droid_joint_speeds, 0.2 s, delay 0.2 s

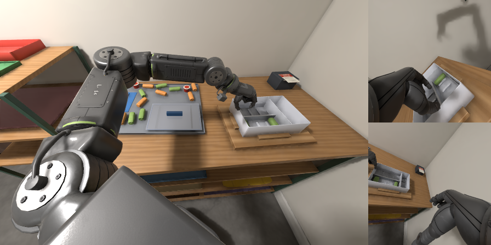R joints 15 132 17 108 -54 71 -154, 399 -317 389, 0 0 -100, 100 0 0, 81, tips 13 -10 103, 18 89 104, 3 90 105, -11 90 102, -24 88 86. L joints 102 43 -101 102 96 -31 -1, 560 40 145, 19 -23 -95, -48 82 -30, 20, tips 12 -16 105, 12 -62 106, 5 -36 62, -8 -33 55, -18 -33 50. Torso joints 621. Base. Head 33 48. Camera 119 42 469, 56 36 -75, 54 -84 0

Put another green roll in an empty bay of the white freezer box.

[0.00, 0.00, 0.00, 0.00, 0.00, 0.00, 0.00, 0.00, 0.000, 0.000, 0.000, 0.000, 0.000, 0.000, 0.000, 0.000, 0.000, 0.000, 0.000, 0.000, 0.000, 0.000, 0.000, -0.01, 0.69, 0.12, 0.37, 0.26, -0.36, -0.51, 0.76, 0.000, 0.000, 0.000, 0.000, 0.000, 0.000, 0.000, 0.000, 0.000, 0.000, 0.000, 0.000, 0.000, 0.000, 0.000, 0.000, 0.000, 0.000, 0.00, 0.00, 0.00]
